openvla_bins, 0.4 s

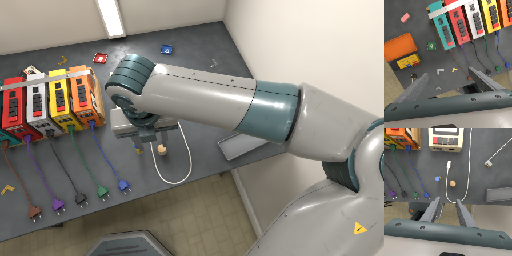R -105 43 554, -7 43 90, 98 -16 15, 50. L -617 29 468, -7 42 90, 99 -6 11, 128. Camera 729, 8 -42 -90

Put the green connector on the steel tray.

52 112 139 128 125 122 100 125 128 127 128 128 128 255
